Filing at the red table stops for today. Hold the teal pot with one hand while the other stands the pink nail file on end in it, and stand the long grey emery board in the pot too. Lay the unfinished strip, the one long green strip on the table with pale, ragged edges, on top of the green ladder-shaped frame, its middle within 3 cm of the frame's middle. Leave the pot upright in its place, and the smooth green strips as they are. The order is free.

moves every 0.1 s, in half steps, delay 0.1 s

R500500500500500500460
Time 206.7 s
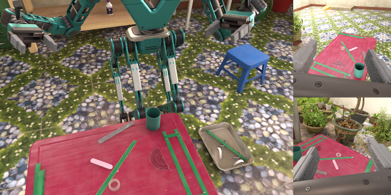C545 R413602409569513429437462432094e406630504 L560596419428519434438524575094e595638508

R505506495504504501460
R514514488510510502460
R524524482518516501500
R531530475522520502460
R536536472524522503465
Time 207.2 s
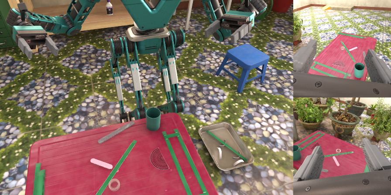C545 R417606405562521425432468434071e407630506 L560596419428519434438524575094e595638508

R536536472526524503500
R535536474526526503500
R538538473526526501500
R540540473526526501500
R540540473526526501500
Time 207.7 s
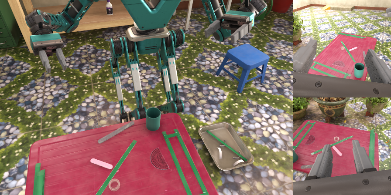C545 R427616398544542420418482446040e404627508 L560596419428519434438524575094e595638508

R540542473524526501500e499514453
R538542471524526501500e507522440
R538544471524528501500
R540544471524528501500
R542546471524530501500
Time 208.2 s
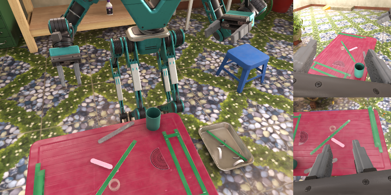C545 R439628390523560424407492465040e404630494 L560596419428519434438524575094e595638508

R544548472522530500500
R546550472520528500500
R548550470518528499500e536514429
R551550469517528497500e476466412
R550554471515528497500e442430395
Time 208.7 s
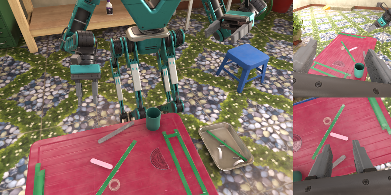C545 R450640383505574432401496488040e414637474 L560596419428519434438524575094e595638508

R546558472515530497500e464430391
R548562470511530496500e495442397
R551564469507530497500e522456406
R553568467505530497500e546472417
R555570466505532495500e565484427
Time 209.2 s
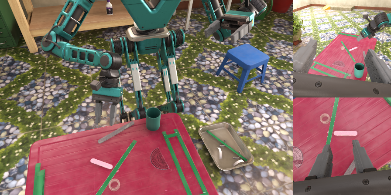C545 R465658373487581442402498519040e409621446 L560596419428519434438524575094e595638508

R553572467505530495500e574494443
R549572469503526496500e577502458
R540572473503522496500e571508471
R531572477503518496500e563508479
R517564483502510498500e547508491
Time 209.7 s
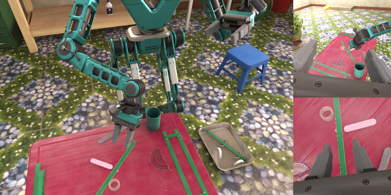C545 R478678364475583450410500544040e429620431 L560596419428519434438524575094e595638508

R508552489500504498500e529506497
R501530496
R500510498
hold
hold
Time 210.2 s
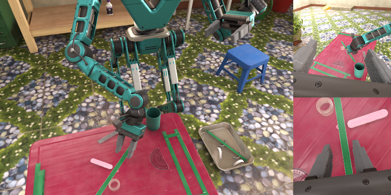C545 R479687361474583451412500547040e436621430 L560596419428519434438524575094e595638508

R500500502
R498504502
R495508503e497496495
R495510503e495492493
R493508503e497494493
R496510501e499494496
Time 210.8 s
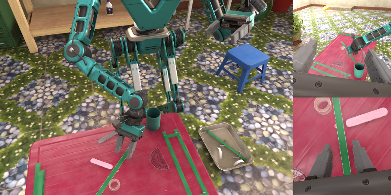C545 R478689362474583451412500547040e435620429 L560596419428519434438524575094e595638508

R500510500e503494494
R502510500e503494494
R500510502e503494494
R500510500e503494494
R500508500e505496495
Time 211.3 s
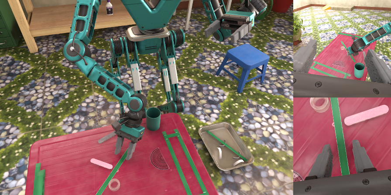C545 R478692362474583451412500547040e436619428 L560596419428519434438524575094e595638508

R500510500e505496495
R500510500e503494494
R502510500e505496495
R500500500e500502502
hold
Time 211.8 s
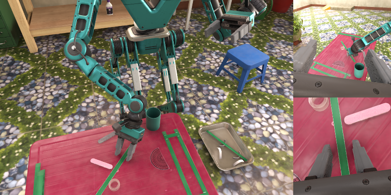C545 R478693362474583451412500547040e437617426 L560596419428519434438524575094e595638508

hold
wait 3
R500502500
R500504500500500500468e503494494
hold
hold
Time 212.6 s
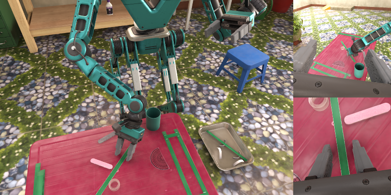C545 R478693362474583451412500547040e437617427 L560596419428519434438524575094e595637508

hold
hold
hold
hold
hold
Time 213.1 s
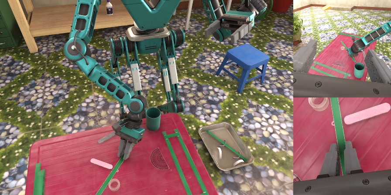C545 R478693362474583451412500547015e437617426 L560596419428519434438524575094e595637508

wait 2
R502480500e492484490
R508458501500496500500e483470481
R528446501502490500500e492470480
R552452504504482499500e507478485
R574472506502474498500
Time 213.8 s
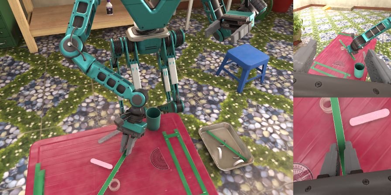C545 R482684363477584450409500542015e435612423 L560596419428519434438524575094e595638508

R588494507502468498500
R592506509502466498500
R592504511502466498500
R589500513500466500500
R589498513498464500500
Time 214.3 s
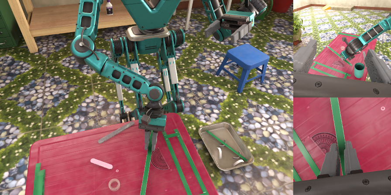C545 R506683365494585448401500513015e445612421 L560596419428519434438524575094e595637508

R589496515498464500500
R586496518498466500500
R582498518496468499500
R574506516496472499500
R551524512498480500500
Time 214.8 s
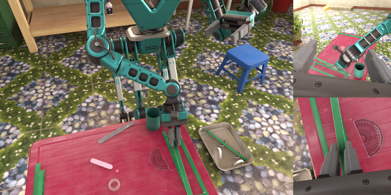C545 R530682370511584446402500480015e457612422 L560596419428519434438524575094e595637508

R525540507498488500500
R509544504
R504538503
R500520500
hold
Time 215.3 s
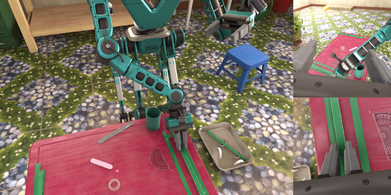C545 R536692371515583446404500473015e465615425 L560596419428519434438524575094e595637508

hold
hold
R500500500500500500510
hold
hold
hold
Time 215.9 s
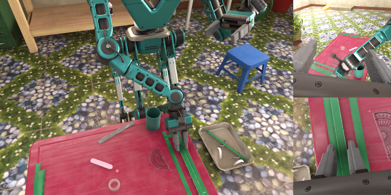C545 R535692371515583446404500473025e465616426 L560596419428519434438524575094e595637508

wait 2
R495476503500498500500 L488524498504500499500
R485454503500496498515e458478476 L474550497509500498500
R458448498498488498500 L464572495511500498500
R432456493496478497500 L458588494513500496500
R413472488495472495500 L452596493515502495500
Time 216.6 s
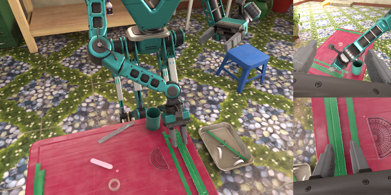C545 R531684371518583447405501468036e456612421 L556606419428523435438520576094e592639511

R407488484495470495500 L452596493515502495500e464516520
R403496484495468495500 L452596493515500495500
R403496484495468495500e402462510 L452596493515500495500
R403496484495468495500e415454510 L454598495515500495500
R407496484495470495500e426450513 L454596493515500497500
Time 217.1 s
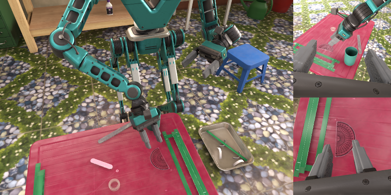C545 R506680368537579450418502443040e425604421 L542632417428535440440512579094e583643517

R413498488495472495500e446446506 L456586494513502496500
R421498489497472495500e469436494 L460578495511502496500
R432498491497476495500e493426482 L468566496511500496500
R445496490494484497500e520426469 L474552495509500498500
R453496491496486497500e530440471 L479542494506500499500
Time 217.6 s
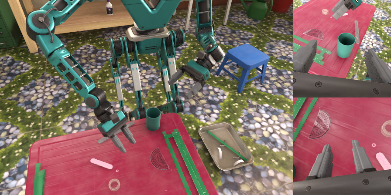C545 R483679364553574459436503423040e413587421 L531655415429545445441505580094e575645517

R453496491498486500500e519462483 L481538494504500499500
R450500495498484498500e503486496 L477540494505500497500
R434502492497480495500e486504508 L468554486507500497500
R416510490496474497500e481520513 L461564480506500499500
R418522491496472497500e494538509 L463556481
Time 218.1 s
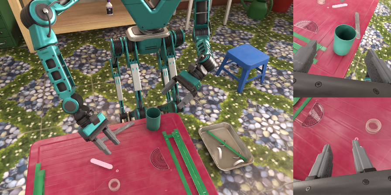C545 R468678361561571465449502414040e415579418 L524668412430549448441501581094e570646514

R433532489496476497500 L472540485
R465540491496484497500 L485520491500500498500
R491538494498492498500
R501524496
hold
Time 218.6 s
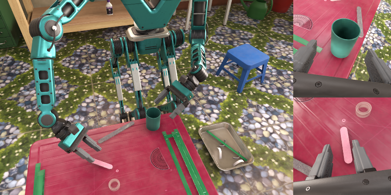C545 R454686359568569475465500406040e419592420 L518677409430550449441500581094e565647510

hold
L500500500
R500502498
R495512495
R491522494e510534510
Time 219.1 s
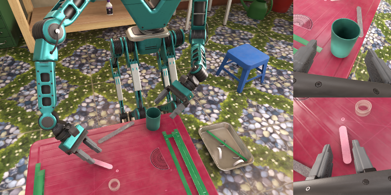C545 R454688359568569475466500406040e420594420 L518677409430550449441500581094e566647510

R493524495500502500500
R496520497
R500510500
hold
hold
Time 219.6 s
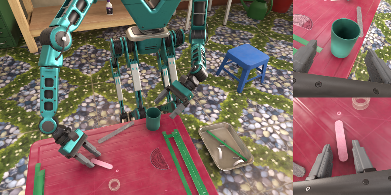C545 R453693358568569475465500406040e422601421 L518677409430550449441500581094e565647510

R500502500500500500469
hold
hold
hold
hold
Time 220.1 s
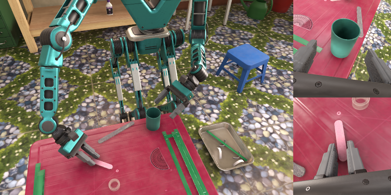C545 R453693358568569474465500406018e422601421 L518677409430550449441500581094e565647510

hold
hold
hold
R504478509504504501500 L484510489500500500488
R511456518506512499500 L466522477
R519448528511520496500 L457526471
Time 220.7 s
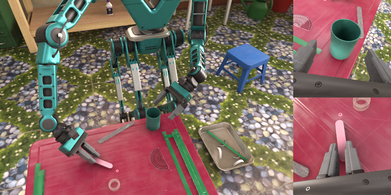C545 R453689359567569474462502407017e420598421 L515679407430550449441500581094e565647509

R527456540516526493500 L457526469
R532462545520530494500 L459524472
R534466547520532494500 L466520477500500500472e494494468
R536468547520532494500 L482512486e504496480
R536470546520532494500 L494504497e503498494
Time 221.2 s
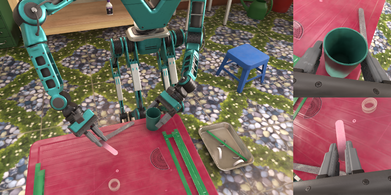C545 R461678370562570466439517423017e407580424 L505685400430550449441500581069e559645500

R537472544520532494500
R537474542518532493500
R537476540520530494500 L502500500
R537474540522530494500
R538474538521530496500
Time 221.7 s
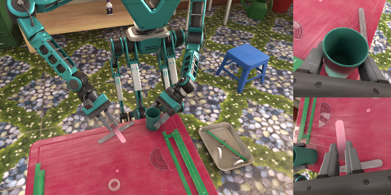C545 R471670381556574462421534449017e397580432 L504685400430550449441500581062e560645499

R534474535521530496500
R535474531523528496500
R537474529523528496500
R538474527525528497500
R536474527527526497500
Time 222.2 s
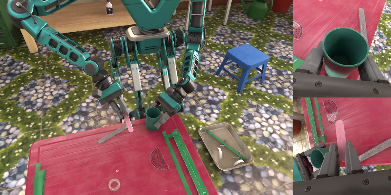C545 R481663391548580464412544482017e395584436 L505685400430550449441500581062e560645499

R534476525527526497500
R532476522527526497500
R531476520527524497500
R531478518529522497500
R530478514531522496500
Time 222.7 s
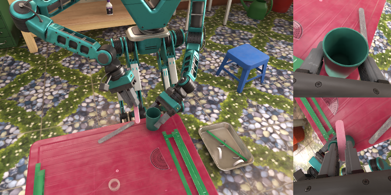C545 R490656397542587475413547516017e399584431 L505685400430550449441500581062e560645499

R528480511531522496500
R526482511531520498500
R526482511531520498500
R525482509531520496500e519492483
R523486508531520496500
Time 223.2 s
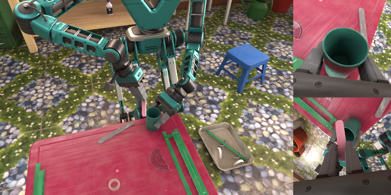C545 R497651400542591491420541543017e406583425 L505685400430550449441500581062e560645499

R521488506531518498500
R523488506531518496500
R521490506533520496500
R519492506533520496500
R520496504531518496500
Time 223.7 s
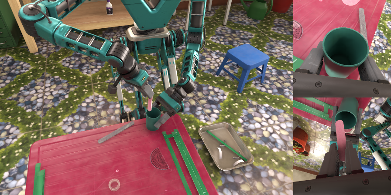C545 R504648402545588513433524570017e411583421 L505685400430550449441500581062e560645499

R518500503531518496500
R518504503531518496500
R516510503529518497500
R512520502521514498500
R506524501513508498500
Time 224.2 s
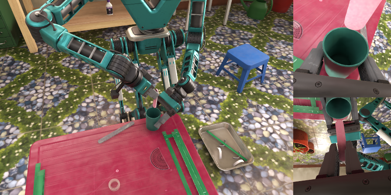C545 R508649403552580529447504584017e416588420 L505685400430550449441500581062e560645499

R502516500506504499500
hold
hold
hold
R500524500
R500550500
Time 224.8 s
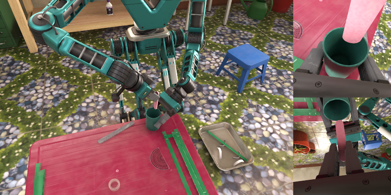C545 R509652403553579531449500586017e417590420 L505685400430550449441500581062e560645499

R500564500
R500564500500500500500
R500560500
R498552500
R500540500
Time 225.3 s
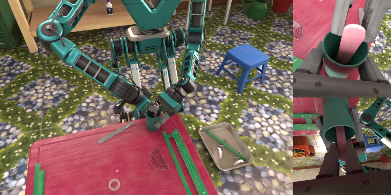C545 R509669403553578532449500586017e421597421 L505685400430550449441500581062e560645499

R500530500
R500516500
hold
hold
R500498500500500500510
R500500500500500500507
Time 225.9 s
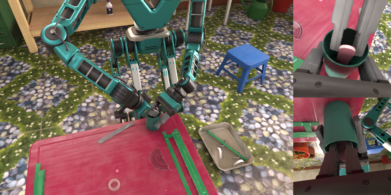C545 R509674403553579532449500586017e423601421 L505685400430550449441500581062e560645499

R500500500
hold
hold
hold
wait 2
R494476497498496498500
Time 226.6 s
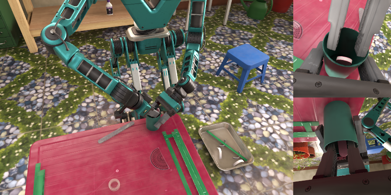C545 R509674403553579532449500586024e423601421 L505685400430550449441500581062e560645499

R489454494494492497500
R483454493489484494500
R479468492484474489516
R479482492482470486500
R479492492482470488500
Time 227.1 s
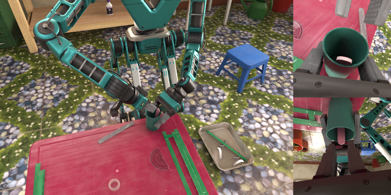C545 R505665402553578532437512576024e418597422 L505685400430550449441500581062e560645499

R479500492482470488500
R479504492482470486500
R479506494482470486500
R479506492482470488500
R479506492482472488500
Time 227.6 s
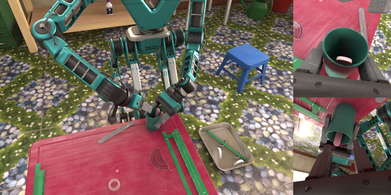C545 R500665400553577534422530554040e415598423 L505685400430550449441500581062e560645499

R481506492480472486500
R481506494480470486500
R479506494482470488500
R479506492482470488500
R481506492482470488500
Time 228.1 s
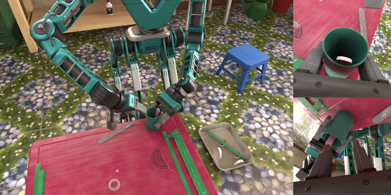C545 R494667398553577535415549521040e414599425 L505685400430550449441500581062e560645499

R481506492480470488500
R481506492480470486500
R479506492482470486500
R479506494482470488500
R479506494480470488500
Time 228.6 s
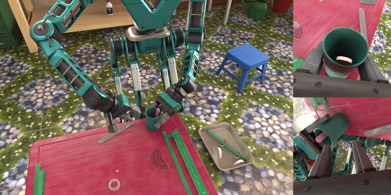C545 R488668395552577536421560487040e413600426 L505685400430550449441500581062e560645499

R479506492482472488500
R479506492482472488500
R481506492482470486500
R479506492482470486500
R481506492480470488500
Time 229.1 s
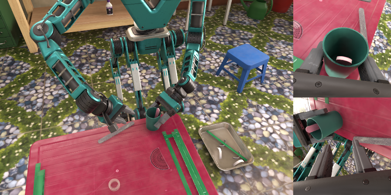C545 R482670393551577537437563456040e412601427 L505685400430550449441500581062e560645499

R479506494480470488500
R479506494482470486500
R479506492482470486500
R481506492482470488500
R479508492480470488500
